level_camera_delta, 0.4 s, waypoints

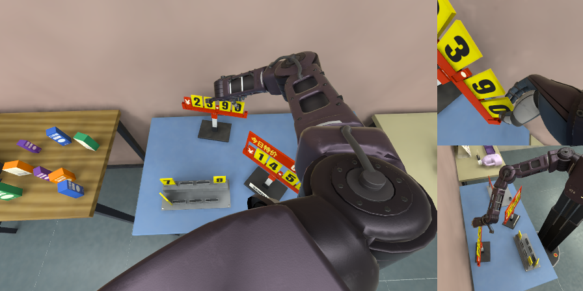R 82 612 549, 36 93 -3, 14 -3 99, 24, tips 13 21 104, 18 58 105, 4 58 105, -11 61 102, -23 63 92. Base. Camera 854, 0 88 48, 100 0 0

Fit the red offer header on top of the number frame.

R500484499500500500501t500499500i499500500m500500500r500498500l500497500 B500500500
